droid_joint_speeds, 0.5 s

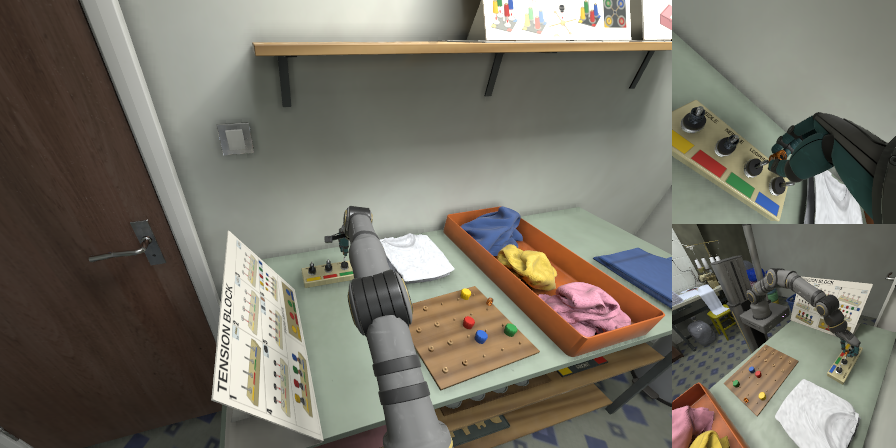R joints 0 54 -19 52 23 39 -12, 698 -81 905, 0 0 -100, 99 -13 0, 7, tips 12 28 104, 20 47 105, 5 49 105. Torso joints 491. Base. Camera 26 135 1482, 80 -22 -56, -27 -96 0

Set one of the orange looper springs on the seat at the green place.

[0.00, 0.02, 0.01, 0.02, 0.00, -0.04, -0.01, 1.00, 0.000, 0.000, 0.000, 0.000, 0.000, 0.000, 0.000, 0.000, 0.000, 0.000, 0.000, 0.000, 0.000]
